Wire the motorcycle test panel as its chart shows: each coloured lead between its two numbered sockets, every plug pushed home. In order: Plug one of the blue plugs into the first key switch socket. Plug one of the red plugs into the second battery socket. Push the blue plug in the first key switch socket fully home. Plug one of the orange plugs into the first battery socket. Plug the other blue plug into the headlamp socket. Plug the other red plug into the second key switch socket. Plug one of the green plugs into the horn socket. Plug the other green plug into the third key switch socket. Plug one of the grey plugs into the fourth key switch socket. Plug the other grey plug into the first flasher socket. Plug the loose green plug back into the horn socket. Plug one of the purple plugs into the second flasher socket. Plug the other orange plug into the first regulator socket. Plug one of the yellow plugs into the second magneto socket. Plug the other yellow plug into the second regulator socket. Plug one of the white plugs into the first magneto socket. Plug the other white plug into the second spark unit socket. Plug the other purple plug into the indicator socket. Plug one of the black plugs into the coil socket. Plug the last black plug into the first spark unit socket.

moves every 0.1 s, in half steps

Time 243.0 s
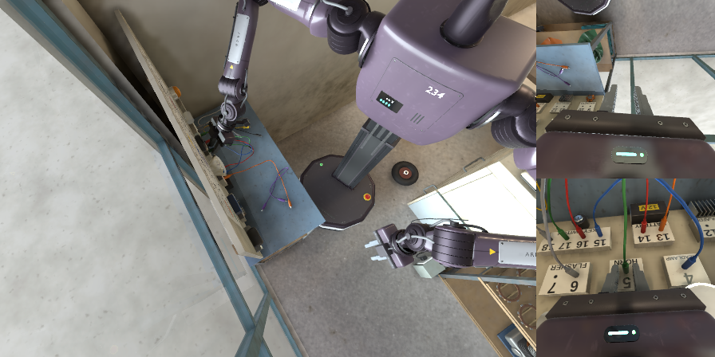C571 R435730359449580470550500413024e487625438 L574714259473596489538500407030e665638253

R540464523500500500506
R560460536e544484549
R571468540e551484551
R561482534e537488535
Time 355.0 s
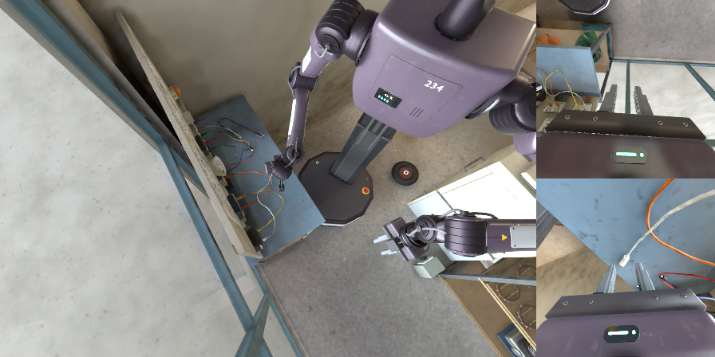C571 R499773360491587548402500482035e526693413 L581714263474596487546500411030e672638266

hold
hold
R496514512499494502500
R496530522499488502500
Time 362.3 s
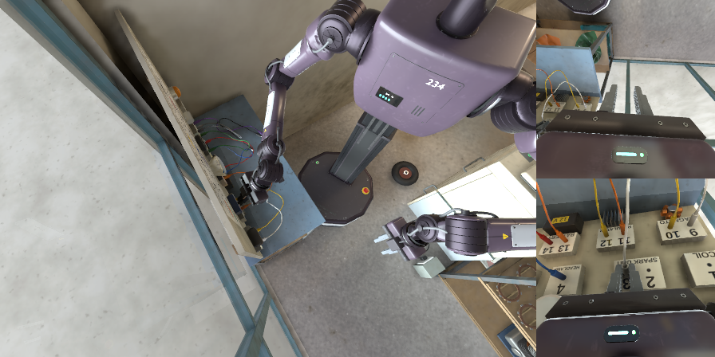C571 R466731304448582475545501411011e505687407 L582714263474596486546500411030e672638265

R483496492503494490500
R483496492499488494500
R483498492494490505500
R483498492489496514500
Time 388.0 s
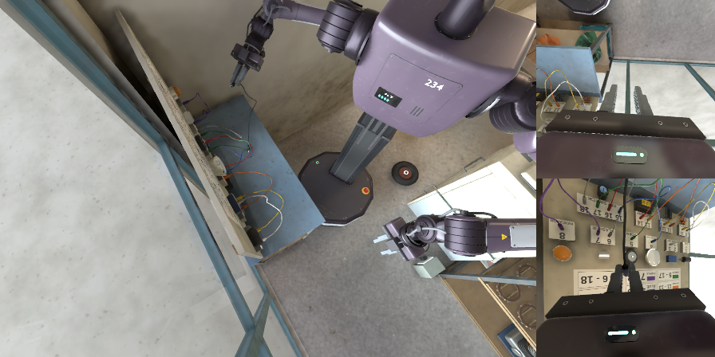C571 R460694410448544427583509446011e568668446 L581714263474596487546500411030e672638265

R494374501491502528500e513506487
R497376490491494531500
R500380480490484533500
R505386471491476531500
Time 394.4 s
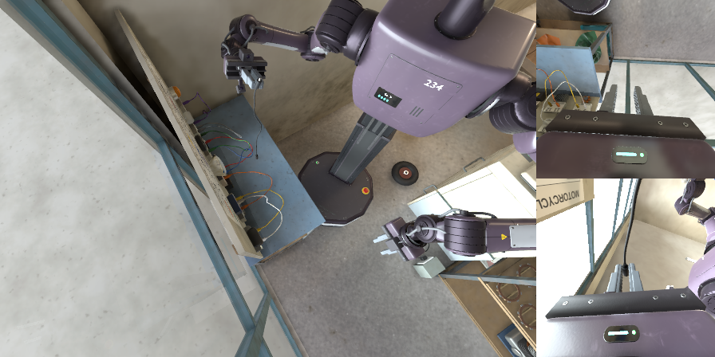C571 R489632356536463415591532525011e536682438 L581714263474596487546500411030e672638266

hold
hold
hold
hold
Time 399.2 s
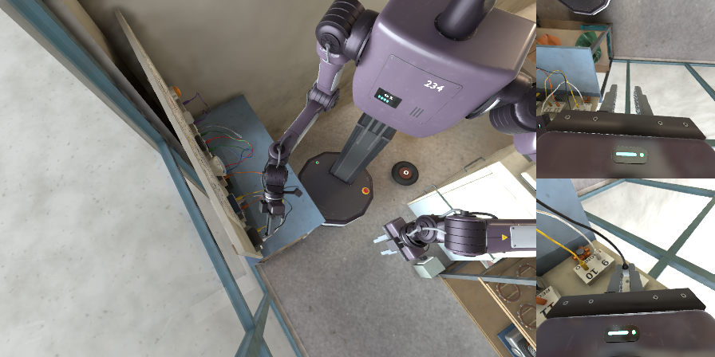C571 R493731276488561422535429439011e545698396 L582714263474596487546500411030e672638266

hold
hold
hold
R498498503
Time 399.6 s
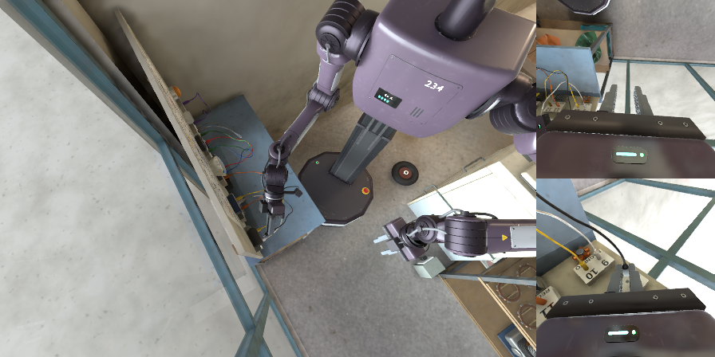C571 R493731276488561422535429439011e545698396 L582714262474596487546500411030e672638266

hold
hold
hold
hold
R493498500500500497500
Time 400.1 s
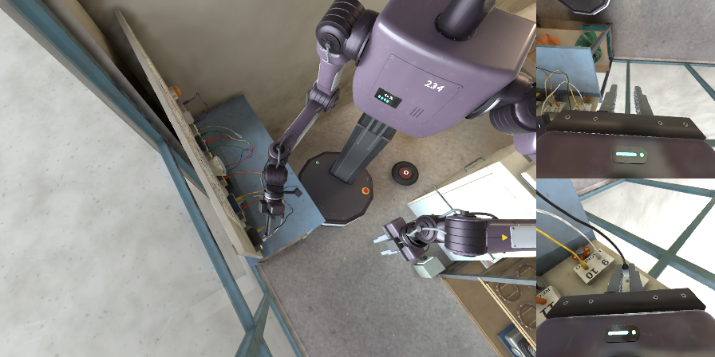C571 R492731276488561422535429439011e544698396 L582714263474596487546500411030e672638266

R486498495
R480498493
R479498491
R482498494
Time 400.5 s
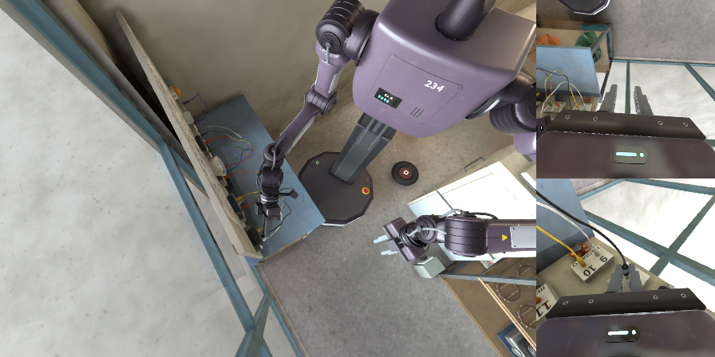C571 R489731274489561421534428439011e542698392 L582714262474596487546500411030e672638266

R485498493
R488498496
R488498496
R484498495
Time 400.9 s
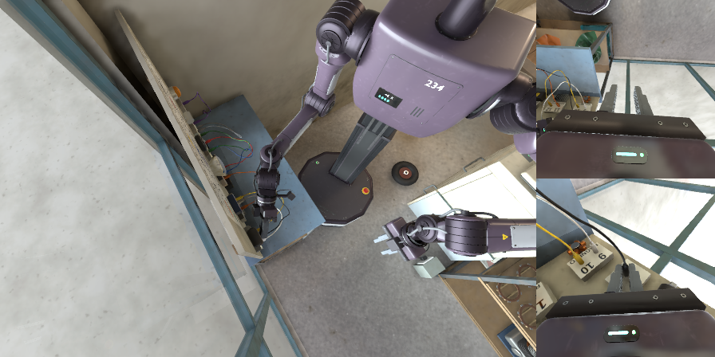C571 R487731273489561422534428439011e540698390 L582714263474596487546500411030e672638266

R480500493
R479500491
R477498490
hold
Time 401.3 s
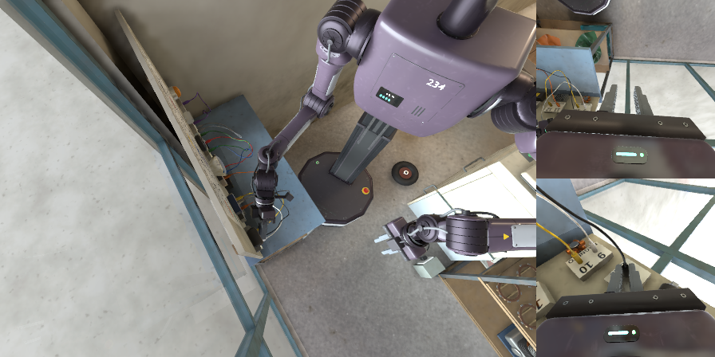C571 R486731272490562422535428439011e538698388 L582714263474596487546500411030e672638266

hold
hold
hold
R482494497502504494500
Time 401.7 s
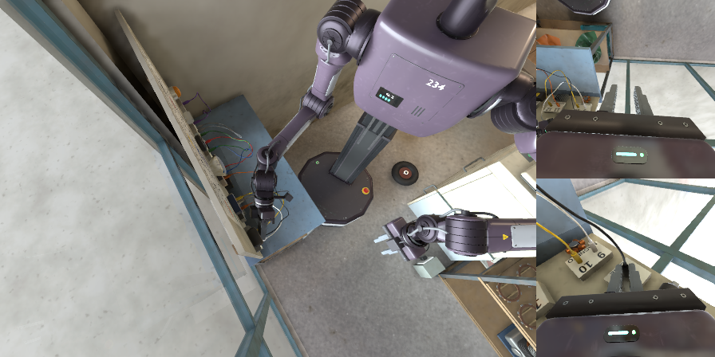C571 R485731271491562422534428439011e537698388 L582714263474596487546500411030e672638265

R482494497506502489500
R481496498501496496500
R481498498494492505500
R481500498490496513500
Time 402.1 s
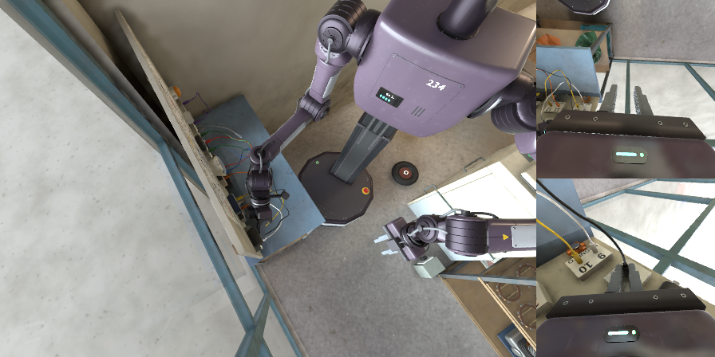C571 R485731272498563423535428440011e535697385 L582714263474596487546500411030e672638265

R482500497489504517500
R482500497489512517500
R484500495493518512500
R485498493498520503500
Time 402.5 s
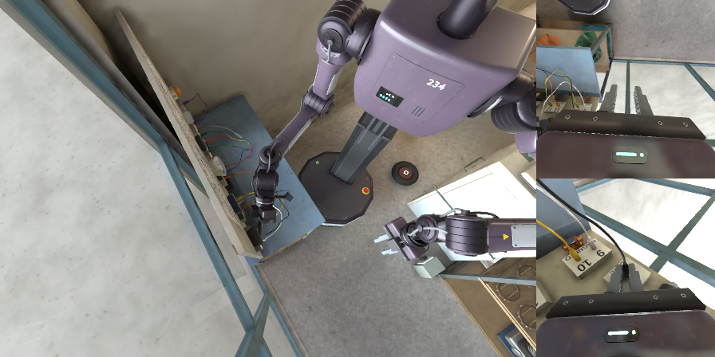C571 R485731271488558420539428442011e538698390 L582714263474596487546500411030e672638265

R485496493501520496500
R485496493505514491500
R484494495505506486500
R482494497504496488500
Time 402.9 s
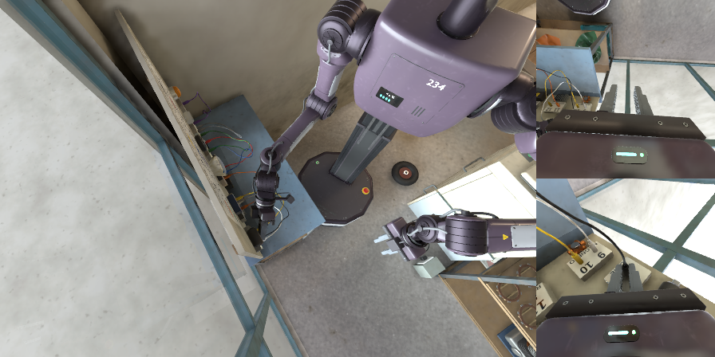C571 R485731271489564424529429436011e540698387 L582714263474596487546500411030e672638265

R482496497502492494500
R482498497496496505500
R482500497490502513500
R482500497491504511500
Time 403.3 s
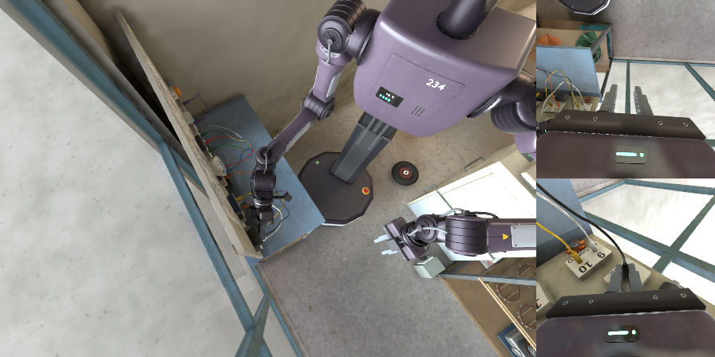C571 R485731271491562422534428439011e539698386 L582714263474596487546500411030e672638265

hold
hold
R493498502
R501496506
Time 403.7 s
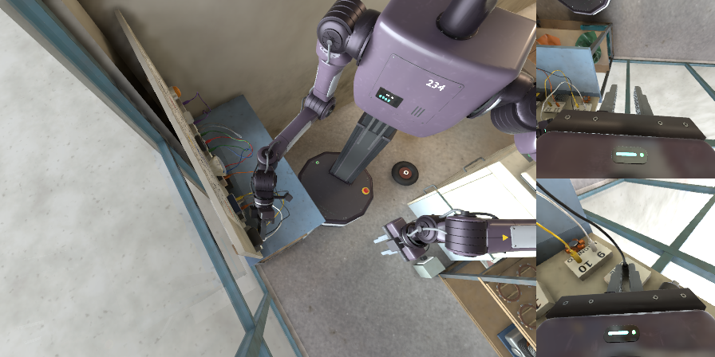C571 R485731271490561422534428440011e539698387 L582714262474596487546500411030e672638265

R502496507
hold
hold
R502496507500500500513
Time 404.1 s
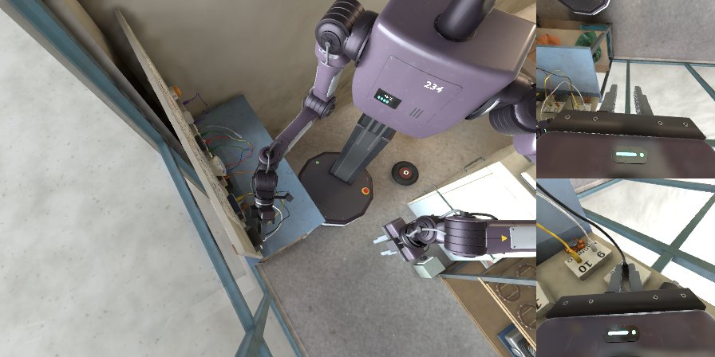C571 R485731271489561422534428439011e540698388 L581714262474596487546500411030e672638266

hold
hold
hold
R501498506
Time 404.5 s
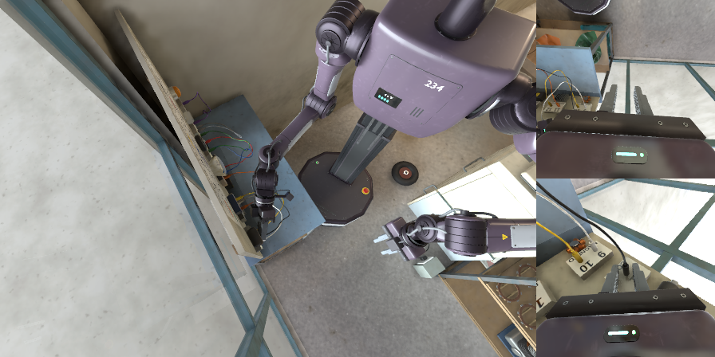C571 R485731272489561422534428439024e541698389 L582714263474596487546500411030e672638266

R507486523
R515472547502502501500
R520462576512512501500
R518458597523524503500
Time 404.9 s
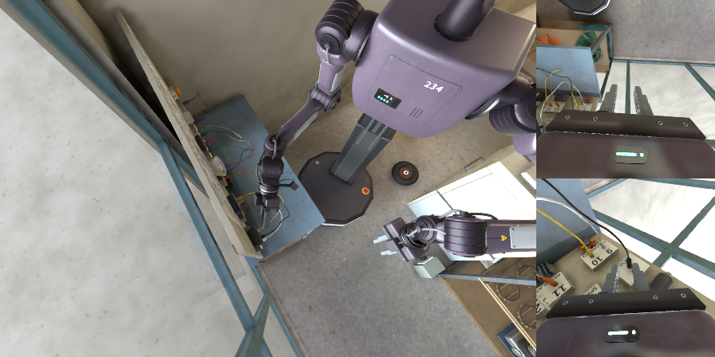C571 R488724284484566426531433433024e546698396 L581714262474596487546500411030e672638266

R513462604532532502500
R510470601537538498500
R508484597536544492500
R508500595535548491500
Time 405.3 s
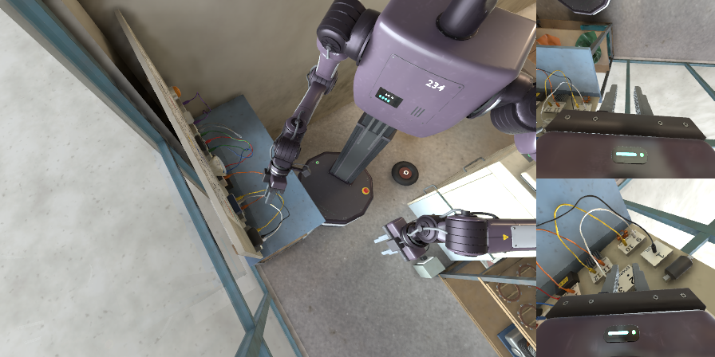C571 R491719303469581449510450414024e543695412 L582714263474596487546500411030e672638266

R509522590532552492500
R508540587526554492500
R509562583522560497500
R512582580523564500500e404460487
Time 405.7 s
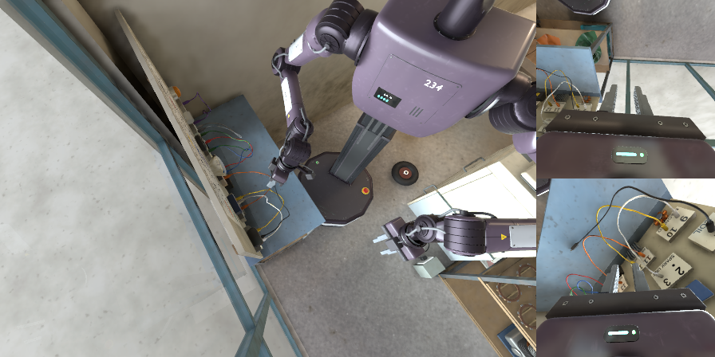C571 R494729324459590486465470411024e510685421 L581714263474596487546500411030e672638266

R509592577522566501500
R512596573518566499500
R512592570520564497500
R510586566520564493500
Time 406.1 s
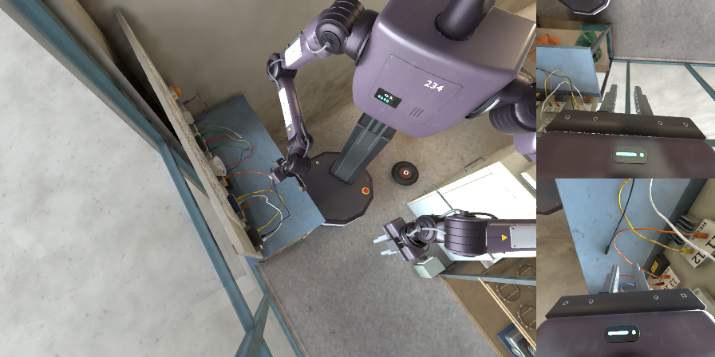C571 R496748337460590516430481431024e506684416 L581714263474596487546500411030e672638266

R501576554520564490500
R494564541520560487500
R488560529515550487500
R487562520511538489500
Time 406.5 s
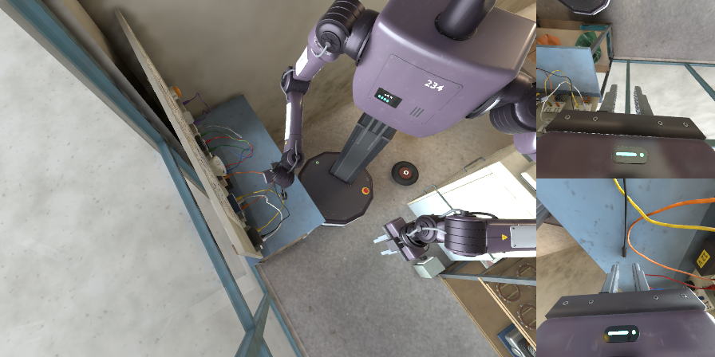C571 R495765347484588544404497471024e518693408 L581714263474596487546500411030e672638266

R493556515506522492500
R497542510502508497500
R500522507
hold
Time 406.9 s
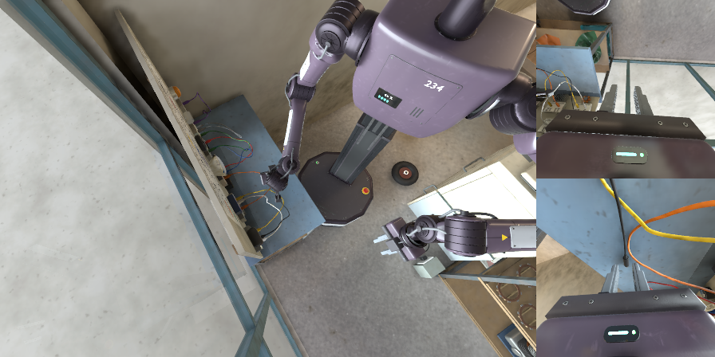C571 R494773349490587548403501477024e523695403 L581714263474596487546500411030e672638266

hold
hold
R496516515500500500497
R493532525500500500497
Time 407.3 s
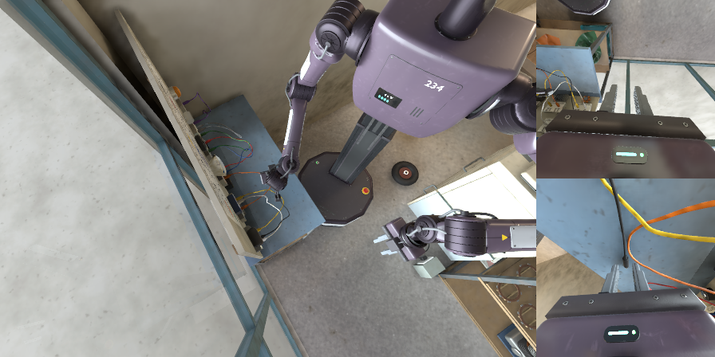C571 R493776351489587548403500477024e524695403 L581714262474596487546500411030e672638266

R496534522
R499528512499500502497
R500516503
hold
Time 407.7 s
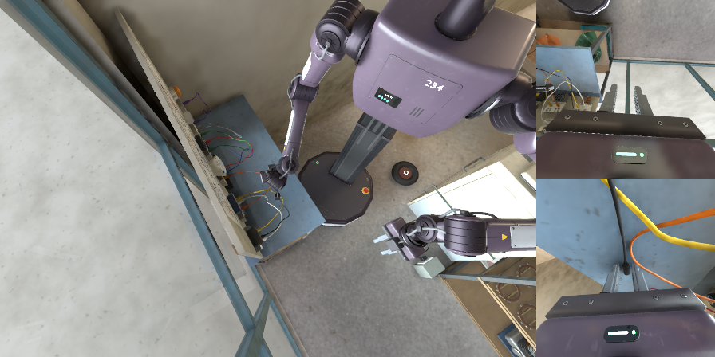C571 R493781352489587548403500477021e526696403 L581714263474596487546500411030e672638266

R500500500498500499500
R500500503498500499479
hold
hold
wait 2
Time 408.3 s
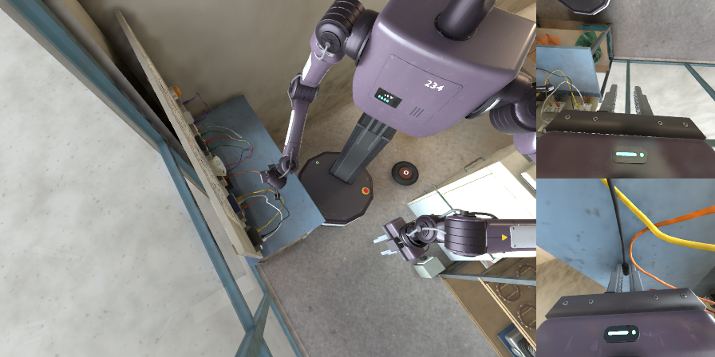C571 R493781352489588547403500477011e526696403 L581714263474596487546500411030e672638266

hold
R501472498
R503444492500496500500
R505424476500478500500
